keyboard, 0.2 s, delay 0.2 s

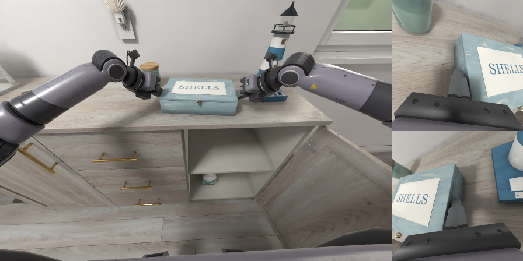R 157 249 463, -40 67 63, 92 33 23, 0. L -134 250 480, 40 69 61, 91 -27 -30, 0. Camera 1148, 0 68 73, 100 0 0

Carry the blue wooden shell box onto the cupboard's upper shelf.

R> r7 s1 L> r7 s2
